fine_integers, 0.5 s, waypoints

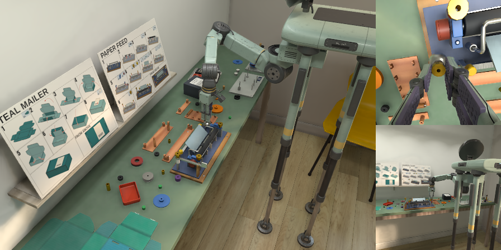R 476 300 872, 0 0 -100, 17 99 0, 22. Base. Camera -6 1540 1826, 34 -72 -61, -90 -43 0
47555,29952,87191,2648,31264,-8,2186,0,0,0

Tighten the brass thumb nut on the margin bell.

47635,29990,87185,12937,28641,25,1446,0,1,0
